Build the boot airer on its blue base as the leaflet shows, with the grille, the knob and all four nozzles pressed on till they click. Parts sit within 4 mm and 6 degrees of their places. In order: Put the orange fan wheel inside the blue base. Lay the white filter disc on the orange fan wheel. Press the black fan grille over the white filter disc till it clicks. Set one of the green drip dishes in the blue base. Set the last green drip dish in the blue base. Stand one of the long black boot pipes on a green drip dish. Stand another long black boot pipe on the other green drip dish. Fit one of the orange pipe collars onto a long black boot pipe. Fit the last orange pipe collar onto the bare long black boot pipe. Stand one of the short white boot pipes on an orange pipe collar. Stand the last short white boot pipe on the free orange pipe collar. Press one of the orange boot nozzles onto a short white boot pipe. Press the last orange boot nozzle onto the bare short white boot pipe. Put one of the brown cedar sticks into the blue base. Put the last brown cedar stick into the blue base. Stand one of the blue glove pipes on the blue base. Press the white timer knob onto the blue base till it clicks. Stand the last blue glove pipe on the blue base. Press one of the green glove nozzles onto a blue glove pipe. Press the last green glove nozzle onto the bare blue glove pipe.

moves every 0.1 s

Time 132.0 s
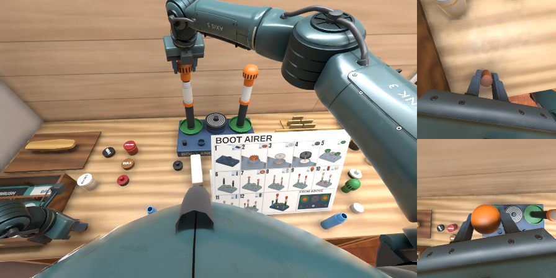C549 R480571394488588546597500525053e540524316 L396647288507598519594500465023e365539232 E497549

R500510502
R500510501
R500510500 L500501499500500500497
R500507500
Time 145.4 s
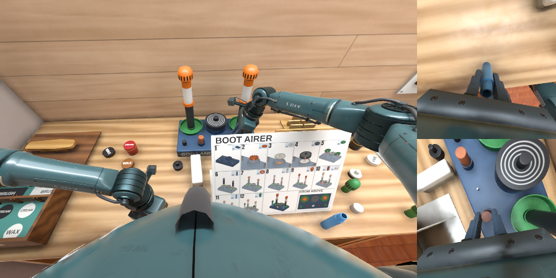C549 R528631369466594504512500599023e588556308 L457639292500600500594500465025e388553288 E497549

R500503500
hold
hold
R500500500500500500517
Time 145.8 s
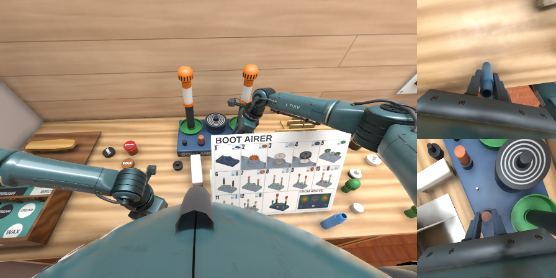C549 R528632369466594504512500599025e588557308 L457639292500600500594500465025e388553288 E497549

R500499500
R500497500
R500492500500500500510
R501478500
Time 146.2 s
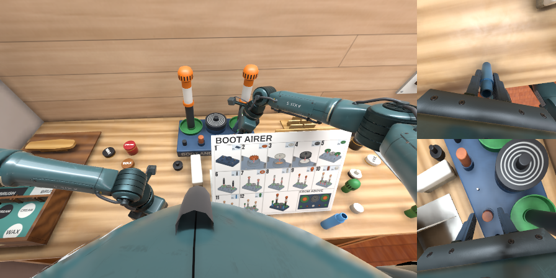C549 R528629369466594504512500599048e589556308 L457639292500600500594500465025e388553288 E497549

R502463499500501499500
R506452496500502499500
R510449493500503499500
R515449490499506499500e522472491
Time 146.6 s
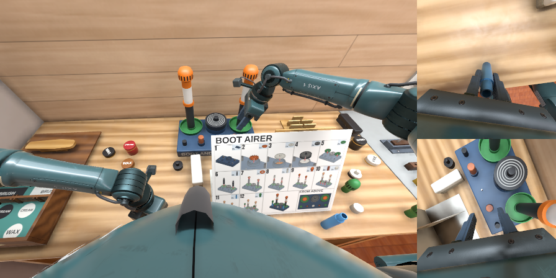C549 R531608367467594506516499599048e596547307 L457639292500600500594500466025e388553288 E497549

R519452487499508498500e524471488
R525455484499509498500
R529459481499510497500
R532462479499512497500
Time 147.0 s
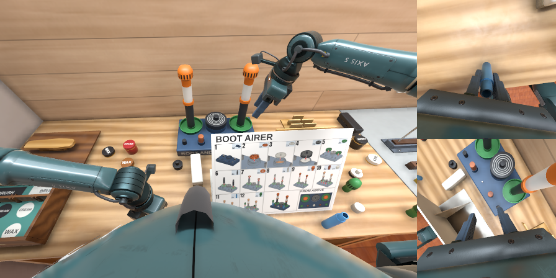C549 R542587359472595510531499595048e607534300 L457638292500600500594500466025e388552287 E497549

R536467477498514497500
R540471475497515497500
R541476474497515497500
R543481472497516496500
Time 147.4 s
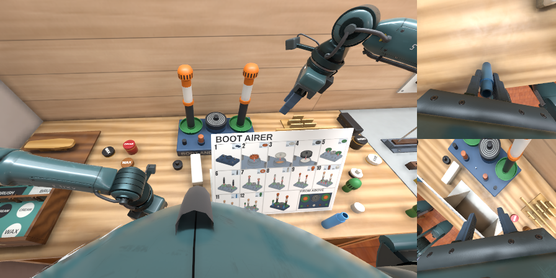C549 R560575348479597513552500585048e619529286 L457638292500600500594500465025e388552288 E497549

R545485471497517496500
R546489471497518496500
R547494470497518497500e519501460
R547499470496517497500
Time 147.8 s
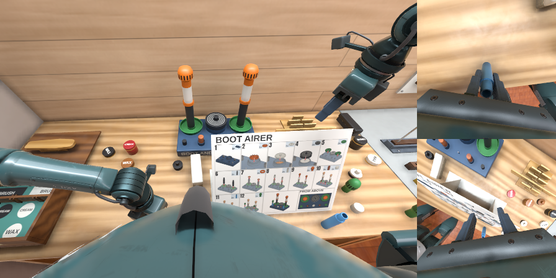C549 R580572335487598514573500568048e629531269 L457639292500600500594500465025e388553288 E497549

R547504470496517497500
R546509470496518497500
R545513470496518497500
R543519471496516498500
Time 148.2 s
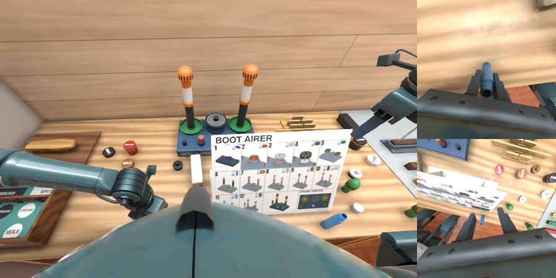C549 R600576321495599510589500546048e633534251 L457639292500600500594500465025e388553288 E497549

R541523473496516498500
R539528474496515498500
R536533476496514499500
R533538478496513499500e498505474
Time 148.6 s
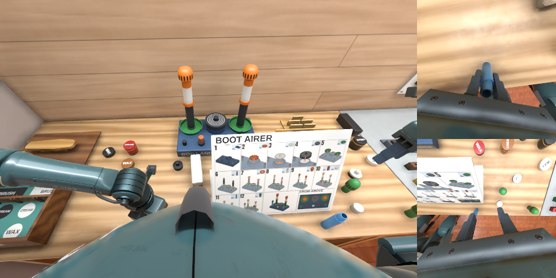C549 R617590310498600505597500525048e634537235 L457639292500600500594500465025e388553288 E497549

R530542480497512499500e497504480
R525544483498510499500e498501486
R521546486498508500500e498500493
R518550488498507500500
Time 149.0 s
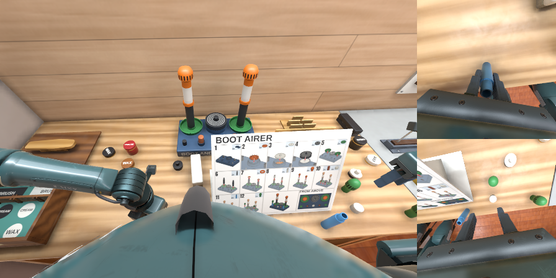C549 R627610302499600501599501511048e633538228 L457639292500600500594500465025e388553288 E497549

R514551492499506500500
R510553494499504500500
R507552496500503499500
R504545497500502499500
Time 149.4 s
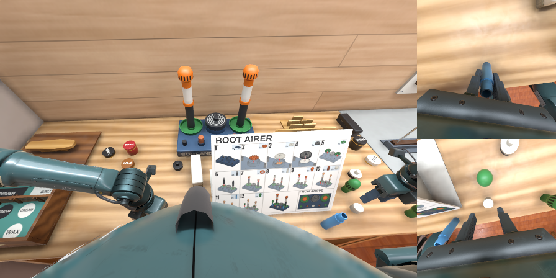C549 R631633299500600500600500505048e634537235 L457639292500600500594500465025e388553288 E497549

R501535498
R500519500
hold
R500500500
hold
